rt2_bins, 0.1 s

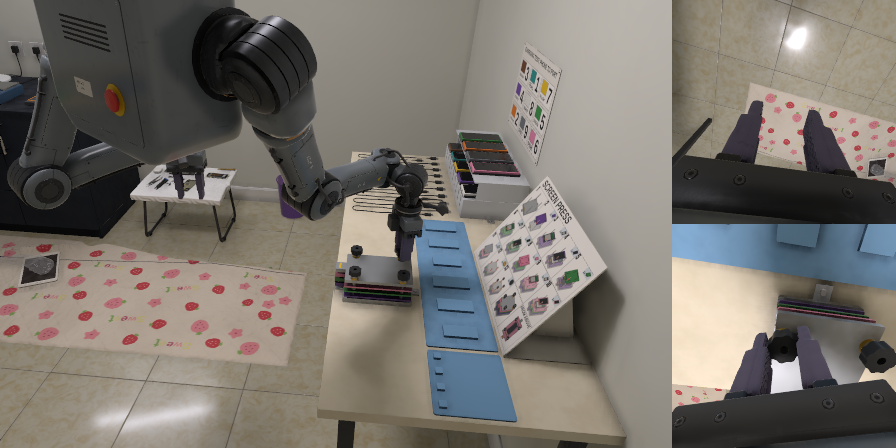R 519 -221 93, 0 0 -100, -59 -81 0, 29. L 244 291 188, 1 -1 -100, -65 76 -2, 44. Base. Camera -447 -761 828, 67 53 -52, 64 -77 3

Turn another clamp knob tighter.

0 128 128 128 129 129 127 146 128 128 128 128 128 128 136 128 128 128
